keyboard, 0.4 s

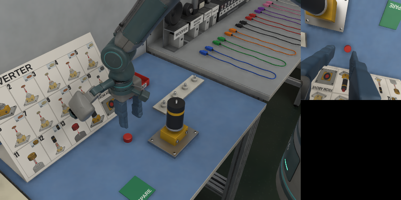R -74 655 686, 1 100 0, -68 1 -74, 44. Base. Camera 748, 0 64 77, 100 -1 0

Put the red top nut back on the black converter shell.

> a6 f44 q3
